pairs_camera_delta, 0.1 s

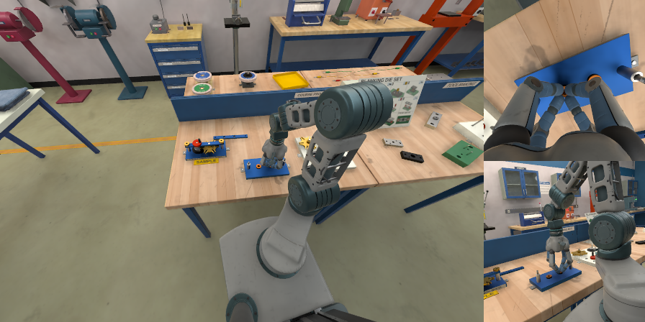R 144 13 796, 0 60 80, -49 -70 52, 10, tips 0 -15 154, 14 0 154, 0 14 153, -13 0 153. Base. Camera 683, 0 -60 -80

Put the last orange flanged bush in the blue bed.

position x=+1 y=-8 z=-10 grip=+30 thumb thumb_x=+0 thumb_y=-15 thumb_z=+4 index index_x=+17 index_y=+0 index_z=+4 middle middle_x=+0 middle_y=+16 middle_z=+4 ring ring_x=-16 ring_y=+0 ring_z=+4 | base forward=+0 left=+0 turn_left=+0.0
